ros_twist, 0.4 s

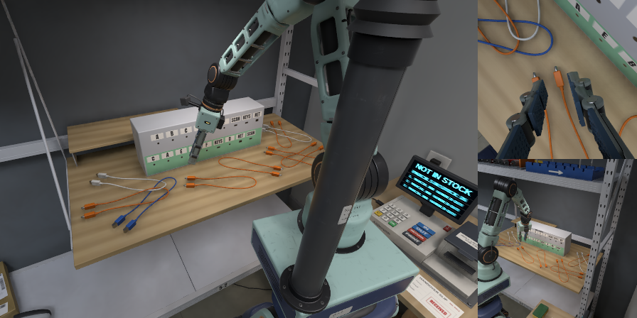R 454 233 103, 9 33 -94, 96 -28 0, 30. Camera -280 349 583, 78 -29 -56, -33 -94 4

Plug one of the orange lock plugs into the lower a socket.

twist: {linear: {x: 0.001, y: 0.008, z: -0.004}, angular: {x: 0.00, y: 0.00, z: 0.00}}
gripper: {position: 0.030}
